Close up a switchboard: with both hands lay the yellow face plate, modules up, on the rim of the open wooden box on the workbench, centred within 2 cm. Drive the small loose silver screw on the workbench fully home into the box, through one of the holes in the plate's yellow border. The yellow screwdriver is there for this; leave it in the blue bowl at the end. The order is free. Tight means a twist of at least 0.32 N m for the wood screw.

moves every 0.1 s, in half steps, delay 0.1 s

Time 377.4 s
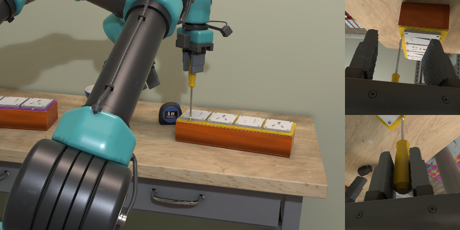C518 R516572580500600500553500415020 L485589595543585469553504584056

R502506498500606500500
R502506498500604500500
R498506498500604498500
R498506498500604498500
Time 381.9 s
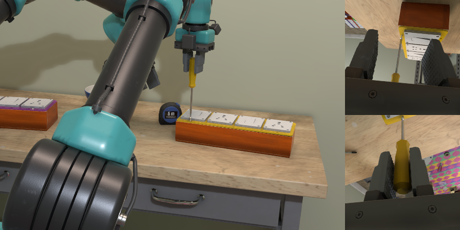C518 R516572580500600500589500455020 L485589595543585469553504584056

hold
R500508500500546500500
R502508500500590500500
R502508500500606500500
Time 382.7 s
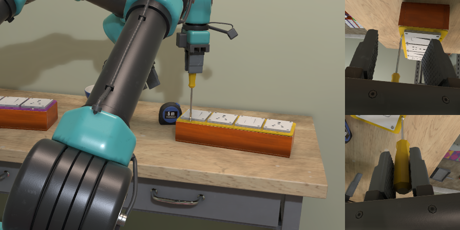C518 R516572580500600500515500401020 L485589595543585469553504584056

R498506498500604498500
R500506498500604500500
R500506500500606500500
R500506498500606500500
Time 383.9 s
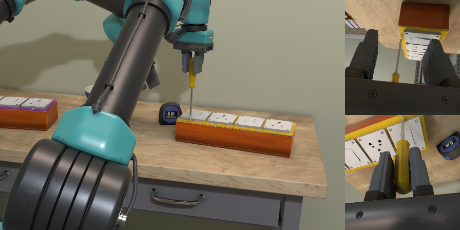C518 R515573579500600500413500550020 L485589595543585469553504584056

hold
hold
R500500502498496500500
R500494502498482500500
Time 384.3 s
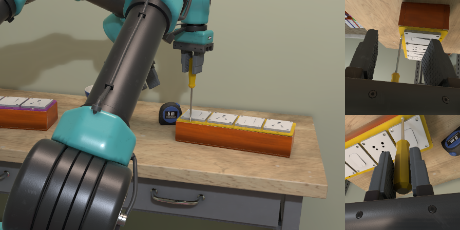C518 R515573579500600500416500555020 L485589595543585469553504584056

R500494500500448500500
R500496500500414500500
R502500500500398500500
R502500500500394500500
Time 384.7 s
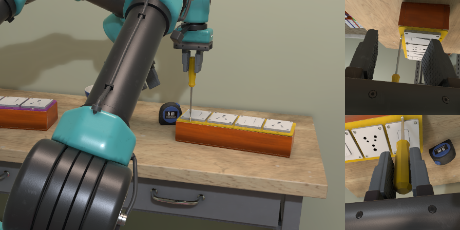C518 R515572579500600500402500520020 L485589595543585469553504584056

R502498500500396500500
R502498502498394500500
R502500504498394500500
R500502502500396500500
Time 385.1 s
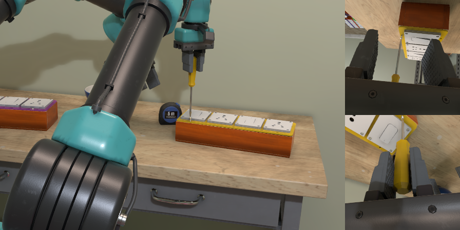C518 R515572579500600500418500443020 L485589595543585469553504584056

R500500502500396500500
R500498502500394500500
R500500500500392500500
R500500500500396500500
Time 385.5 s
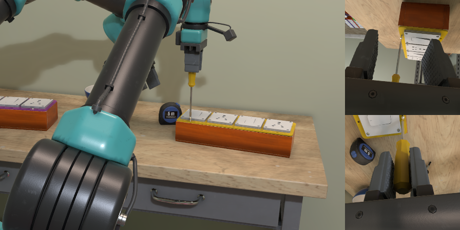C518 R516572580500600500484500401020 L485589595543585469553504584056

R500500502500396500500
R498500502500394500500
R498500500500392500500
R498500502498402500500
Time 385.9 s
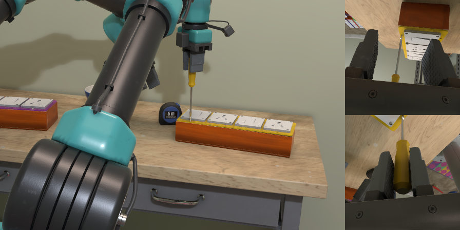C518 R515572580500600500560500420020 L485589595543585469553504584056

R500502502498438500500
R500506502
hold
R502502500
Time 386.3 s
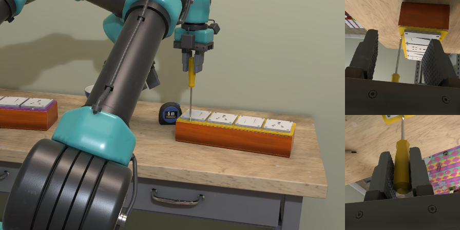C518 R515572580500600500590500456020 L485589595543585469553504584056

R504502498
hold
R502502500
R500502500
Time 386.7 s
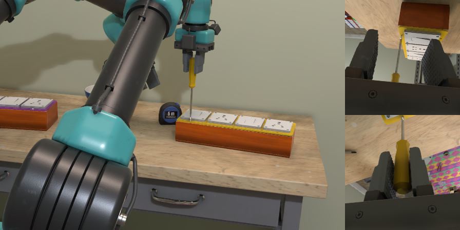C518 R516573580500600500590500455020 L485589595543585469553504584056

R498504500500504498500
R498506500500508498500
hold
R500508500500502500500
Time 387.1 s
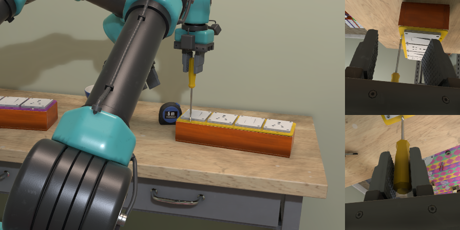C518 R515573580500600500588500452020 L485589595543585469553504584056

hold
hold
R502508500500544500500
R502508500500590500500
R502508500500608500500
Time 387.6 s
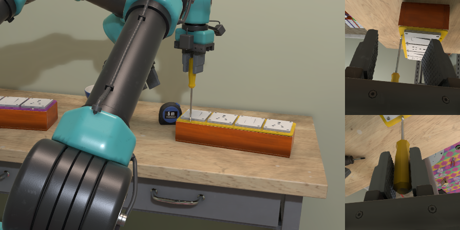C518 R516573580500600500575500434020 L485589595543585469553504584056

R502508500500608500500
R502506498500608500500
R500506498500604498500
R498506498500602498500
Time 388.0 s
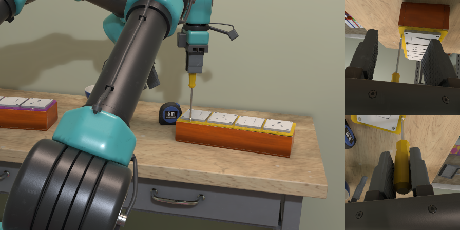C518 R516573580499600500506500400020 L485589595543585469553504584056

R498506498500606498500
R500506498500606500500
R500506498500604500500
R500506498500604500500
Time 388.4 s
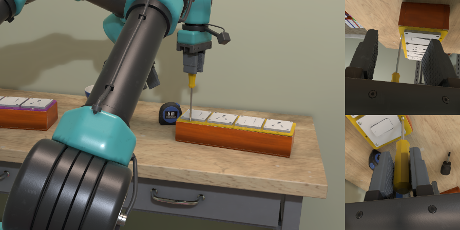C518 R516573579500600500435500424020 L485589595543585469553504584056

R500506498500604500500
R500506498500604500500
R496506500500606498500
R496506500500604498500
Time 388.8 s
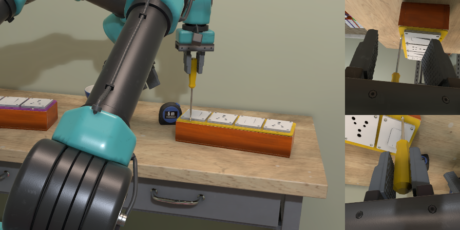C518 R516573579499600500400499491020 L485589595543585469553504584056

R498506500500604500500
R498506500500584500500
R500506500500544500500
hold
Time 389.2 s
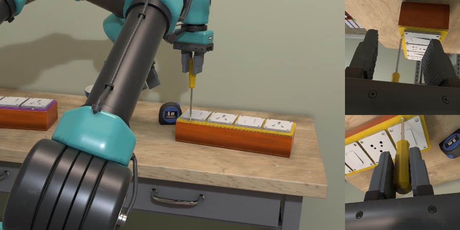C518 R515573579500600500415500553020 L485589595543585469553504584056

hold
hold
R500500500500496500500
R500494500500484500500
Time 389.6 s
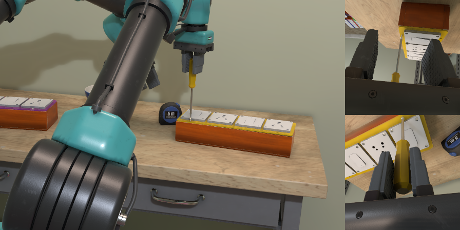C518 R515573579500600500416500554020 L485589595543585469553504584056

R500494500500448500500
R500496500500412500500
R500498502498398498500
R500500502498396498500
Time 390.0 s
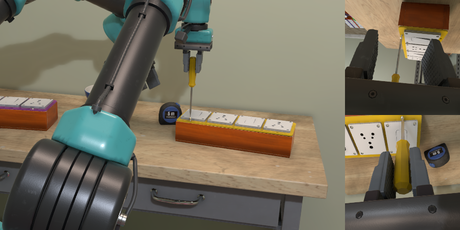C518 R515572579500600500400500510020 L485589595543585469553504584056

R502500500500394500500
R504498500500394502500
R502498500500394500500
R502500502500394500500
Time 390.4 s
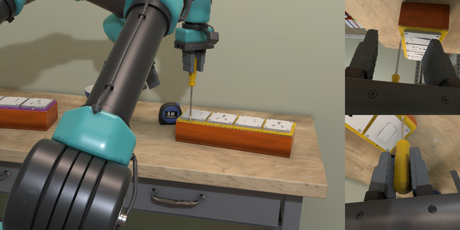C518 R516572579500600500424500435020 L485589595543585469553504584056

R502500502500396500500
R500502502500396500500
R498500502500394500500
R500500502500396500500
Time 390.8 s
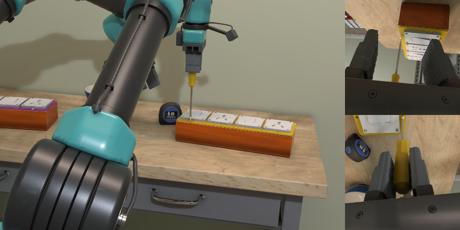C518 R516572580500600500494500400020 L485589595543585469553504584056

R500500502500396500500
R500500502500396500500
R498500502500394500500
R498500500500400500500
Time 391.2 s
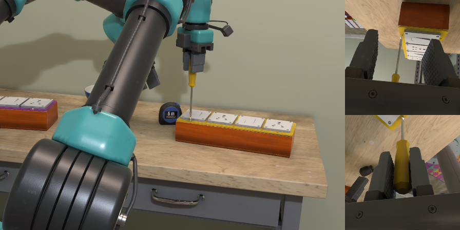C518 R516572580500600500567500426020 L485589595543585469553504584056

R498502500500440500500
R500504500500478500500
hold
R502502500
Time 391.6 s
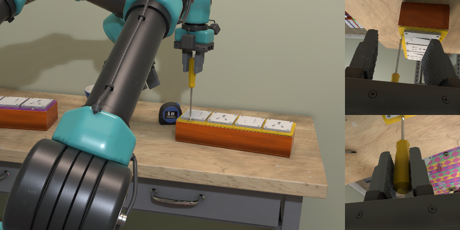C518 R515572580500600500590500456020 L485589595543585469553504584056

R504502500
R504502498
hold
R500500500
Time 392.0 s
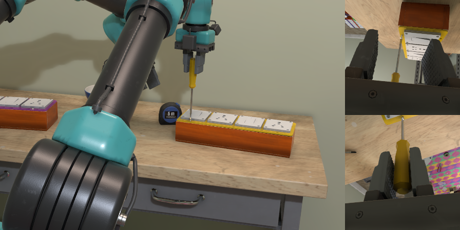C518 R516573580499600501590501456020 L485589595543585469553504584056

R498504502498506498500
R498506502498508498500
R498506500500506498500
hold
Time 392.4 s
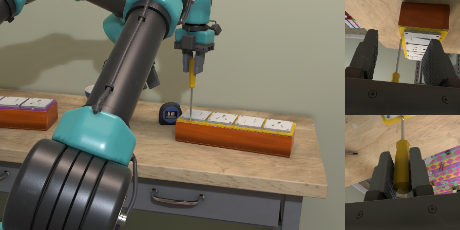C518 R516573580500600500588500453020 L485589595543585469553504584056

R500506500500500500500
hold
R500506500500508500500
R502506500500544500500
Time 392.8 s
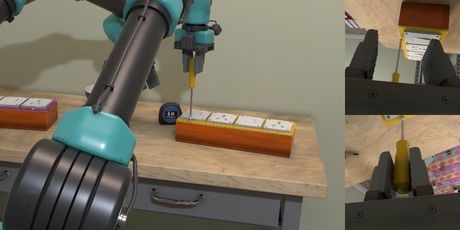C518 R516573580500600500587500452020 L485589595543585469553504584056

R502506500500584500500
R502506498500604500500
R500506498500608498500
R502506498500606500500
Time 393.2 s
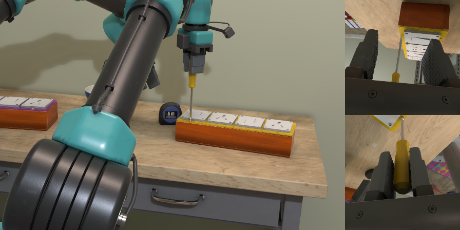C518 R516573580500600500544500410020 L485589595543585469553504584056

R502506498500606500500
R500506498500606500500
R498506498500606498500
R500506498500604500500
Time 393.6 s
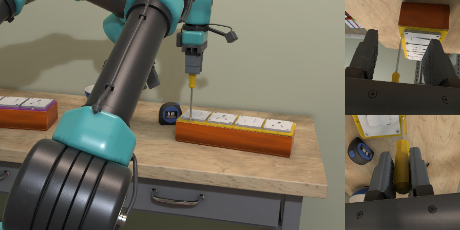C518 R516573579500600500468500405020 L485589595543585469553504584056

R500506498500604500500
R500506498500604500500
R498506498500602500500
R498506500500606500500
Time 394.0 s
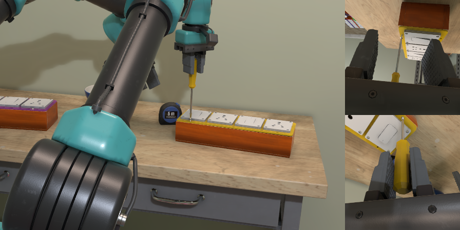C518 R516573579500600500411500454020 L485589595543585469553504584056

R498506500500604500500
R498506500500604500500
R498506500500604500500
R498506500500584500500
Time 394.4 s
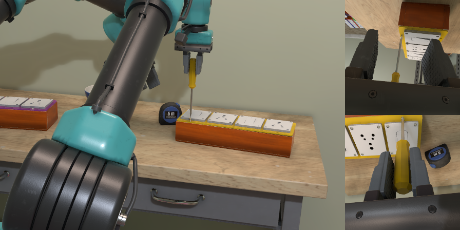C518 R515573579500600500404500529020 L485589595543585469553504584056

R500506500500544500500
hold
hold
R500500502498496500500
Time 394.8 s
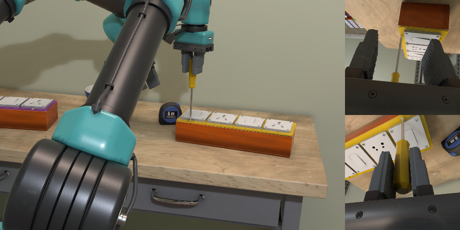C518 R515573579500600501416500555020 L485589595543585469553504584056

R500494502498482500500
R500494500500448500500
R500496500500414500500
R502498500500398500500
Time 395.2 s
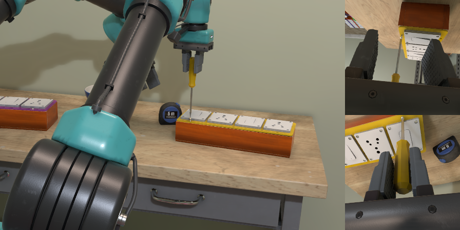C518 R515572579500600500404500529020 L485589595543585469553504584056

R502498500500394500500
R502500502500394500500
R502500502500396500500
R502500500500396500500
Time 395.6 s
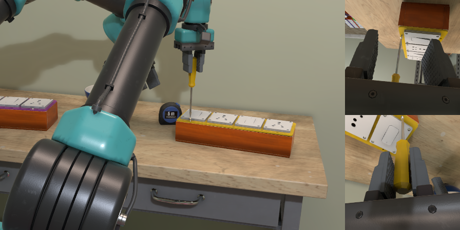C518 R515572579500600500413500451020 L485589595543585469553504584056

R502500502500394500500
R500500502500394500500
R500500502500396500500
R500498502500394500500
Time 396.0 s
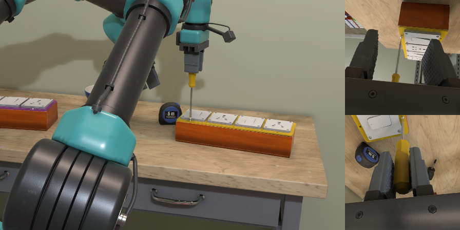C518 R516572579500600500474500404020 L485589595543585469553504584056

R500500502500394500500
R498500502500394500500
R498500502500394500500
R498500502500394500500
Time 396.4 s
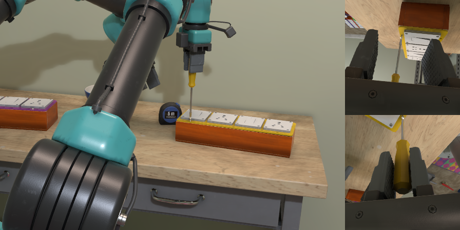C518 R516572580500600500551500414020 L485589595543585469553504584056

R498500502500402500500
R498502500500438500500
R500504500
R502504500
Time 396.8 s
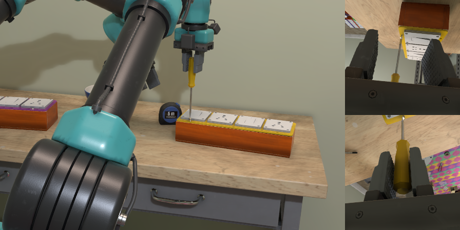C518 R515572580500600500590500456020 L485589595543585469553504584056

R504502498500500500500
R504502498
R504502498
hold
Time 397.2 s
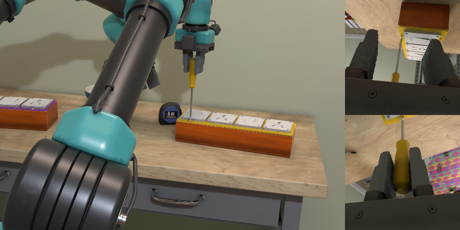C518 R516573580499600500590501456020 L485589595543585469553504584056

R500500500
R498504502498504498500
R498506502498508498500
hold
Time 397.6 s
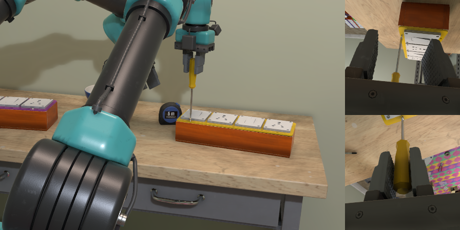C518 R516573580500600500589500454020 L485589595543585469553504584056

hold
R502506500500546500500
R502506498500592500500
R500506498500608498500
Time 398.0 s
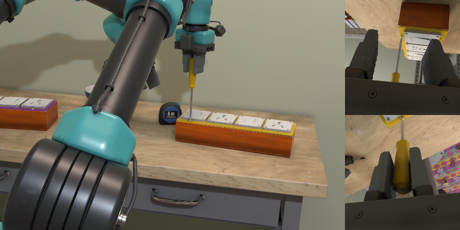C518 R516573580499600500575500434020 L485589595543585469553504584056

R500506498500608498500
R502506498500606500500
R500506498500606500500
R500506498500604500500
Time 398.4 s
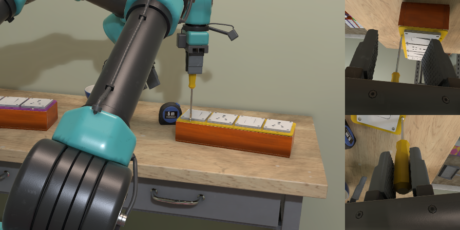C518 R516573579500600500506500400020 L485589595543585469553504584056

R500506498500604500500
R500506498500604500500
R498506498500604500500
R498506498500604500500
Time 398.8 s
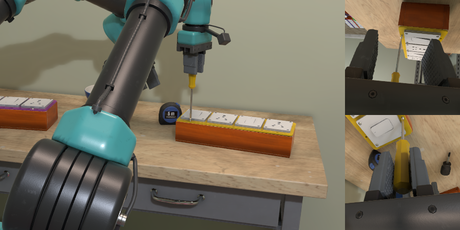C518 R516573579500600500435500424020 L485589595543585469553504584056

R498506500500604500500
R498506500500604500500
R498506500500606500500
R498506500500606500500
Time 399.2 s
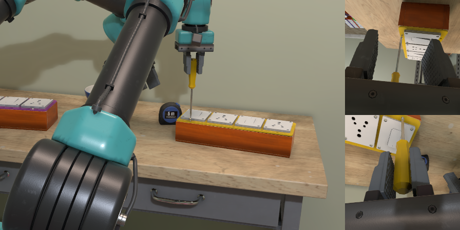C518 R515573579500600500400500491020 L485589595543585469553504584056

R498506500500604500500
R498506500500584500500
R500506500500544500500
hold
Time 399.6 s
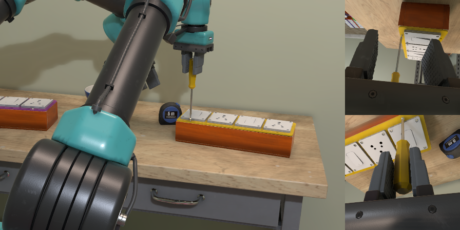C518 R515573579500600500415500553020 L485589595543585469553504584056

hold
hold
R498500500500496498500
R496494500500482498500
R500494500500448500500
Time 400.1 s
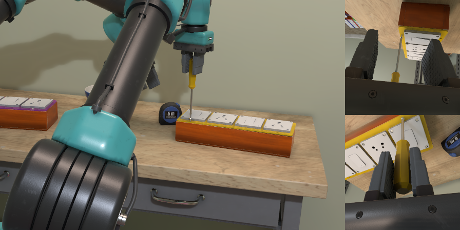C518 R515573579500600500415500553020 L485589595543585469553504584056

R504496502498414502500
R502500502498398500500
R502500500500396500500
R502498500500396500500
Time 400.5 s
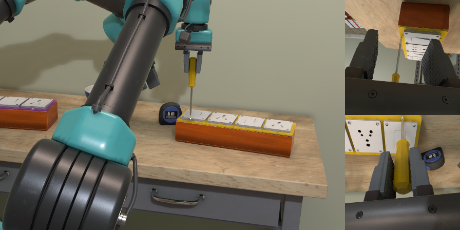C518 R515572579500600500400500499020 L485589595543585469553504584056

R504498500500396500500
R502500502500396500500
R502500502500394500500
R500500502500394500500
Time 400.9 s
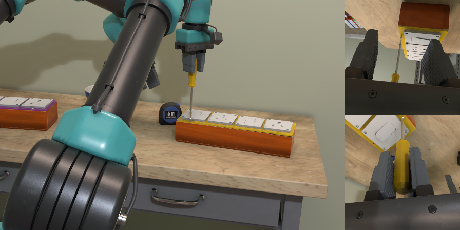C518 R516572579500600500431500428020 L485589595543585469553504584056

R500498502500394500500
R500500502500394500500
R500500502500394500500
R500500502500396500500
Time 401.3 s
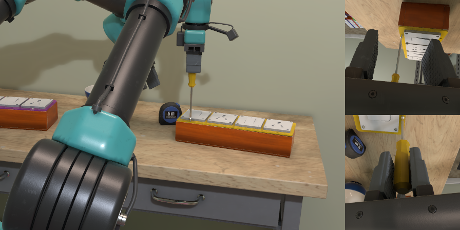C518 R516572580500600500504500400020 L485589595543585469553504584056

R500500502500396500500
R498500502500394500500
R498500502500402500500
R498502502500440500500
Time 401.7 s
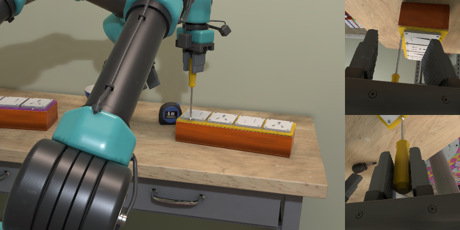C518 R516572580500600500574500433020 L485589595543585469553504584056

R500506500500478500500
hold
R502502498
R504502498
